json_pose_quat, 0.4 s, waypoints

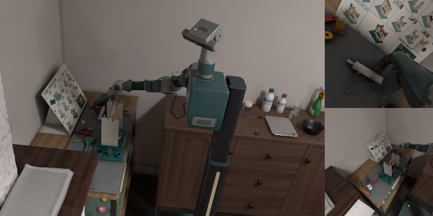R 600 -455 40, 0 0 -100, 100 0 0, 38, tips 15 20 125, 24 73 125, 6 73 125, -10 40 66, -22 39 59. Base. Camera 239 1293 1194, -1 -85 -52, -99 -5 10
{"arm": {"position": [0.600, -0.455, 0.040], "rotation": [0.000, -0.706, -0.708, -0.002], "gripper": 0.038, "thumb": [0.015, 0.020, 0.125], "index": [0.024, 0.073, 0.125], "middle": [0.006, 0.073, 0.125], "ring": [-0.010, 0.040, 0.066], "little": [-0.022, 0.039, 0.059]}, "base": [0.000, 0.000, 0.000]}

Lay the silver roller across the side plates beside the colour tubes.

{"arm": {"position": [0.600, -0.456, 0.030], "rotation": [-0.001, -0.706, -0.708, -0.001], "little": [-0.022, 0.040, 0.059]}}
